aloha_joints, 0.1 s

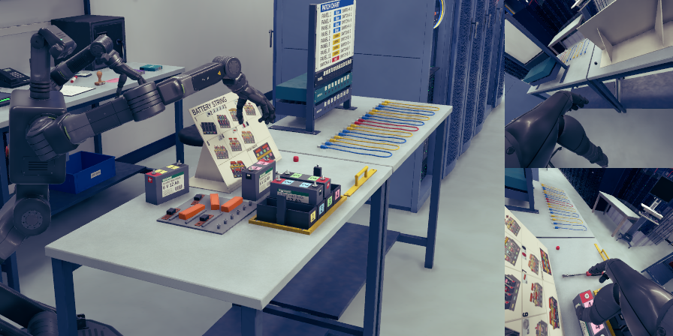R joints 123 28 -106 58 106 -63 31, 678 -175 229, -2 23 -97, 100 5 -1, 81, tips 15 13 124, 21 102 125, 4 115 124, -12 92 118, -23 63 104. L joints 115 89 -71 123 96 -88 25, 368 370 204, 0 0 -100, -99 17 0, 96, tips 15 12 123, 21 -106 124, 4 -106 125, -13 -107 122, -28 -104 102. Torso joints 228. Base. Camera 30 -2288 792, 28 91 -31, 96 -29 0
[2.000, 1.561, -1.231, 2.139, 1.669, -1.538, 0.443, 1.00, 0.015, 0.012, 0.123, 0.021, -0.106, 0.124, 0.004, -0.106, 0.125, -0.013, -0.107, 0.122, -0.028, -0.104, 0.102, 2.146, 0.497, -1.846, 1.006, 1.843, -1.091, 0.534, 0.84, 0.015, 0.013, 0.124, 0.021, 0.102, 0.125, 0.004, 0.115, 0.124, -0.012, 0.092, 0.118, -0.023, 0.063, 0.104, 0.228, 0.000, 0.000, 0.000]

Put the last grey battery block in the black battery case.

[1.997, 1.563, -1.234, 2.141, 1.667, -1.534, 0.443, 1.00, 0.015, 0.012, 0.123, 0.021, -0.106, 0.124, 0.004, -0.106, 0.125, -0.013, -0.107, 0.122, -0.028, -0.104, 0.102, 2.101, 0.538, -1.929, 1.028, 1.740, -0.991, 0.755, 0.83, 0.015, 0.012, 0.124, 0.021, 0.102, 0.125, 0.004, 0.115, 0.124, -0.012, 0.097, 0.119, -0.024, 0.067, 0.106, 0.229, 0.000, 0.000, 0.000]
